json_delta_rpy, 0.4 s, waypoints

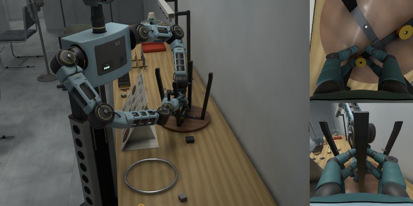R 300 249 219, -31 95 0, 95 31 0, 15, tips 19 -15 131, 19 16 130, -19 16 130, -19 -16 130. L 257 336 47, -9 3 -100, 34 94 0, 14, tips 19 15 130, 19 -15 130, -19 -21 131, -19 18 131. Base. Camera 1266 -1073 1025, -57 68 -46, 78 62 -5

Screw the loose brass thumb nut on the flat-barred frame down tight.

{"right": {"position": {"x": 0.5, "y": -0.8, "z": 0.0}, "grip": 0.00, "thumb": {"thumb_x": 0.0, "thumb_y": 8.6, "thumb_z": -3.2}, "index": {"index_x": 0.0, "index_y": -11.6, "index_z": -4.7}, "middle": {"middle_x": 0.0, "middle_y": -13.7, "middle_z": -5.8}, "ring": {"ring_x": 0.0, "ring_y": 12.9, "ring_z": -5.6}}, "left": {"position": {"x": 9.9, "y": 10.3, "z": 0.0}, "rotation": {"roll": -0.2, "pitch": 0.2, "yaw": -48.6}, "grip": 0.00, "thumb": {"thumb_x": 0.0, "thumb_y": -9.0, "thumb_z": -4.0}, "index": {"index_x": 0.0, "index_y": 14.8, "index_z": -6.1}, "middle": {"middle_x": 0.0, "middle_y": 21.0, "middle_z": -8.0}, "ring": {"ring_x": 0.0, "ring_y": -18.0, "ring_z": -8.0}}, "base": {"forward": 0.1, "left": -0.1, "turn_left": 0.0}}
